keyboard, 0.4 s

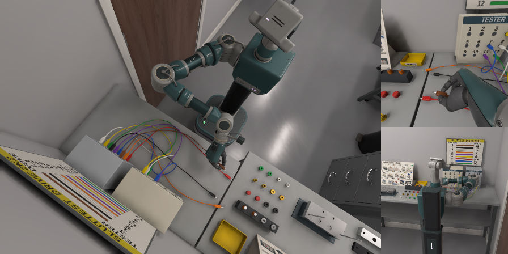R 204 923 97, 41 80 -43, -74 2 -67, 1, tips 16 35 124, 16 57 125, 7 44 66, -10 41 58, -21 41 53. Base. Camera 1003, 6 95 29, 100 -6 0

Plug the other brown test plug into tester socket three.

> a73 r50 s1 i1 e22 l1 x1 thumb 2 11 -5 index 3 -11 -6 middle 0 1 -1 ring -1 1 -1
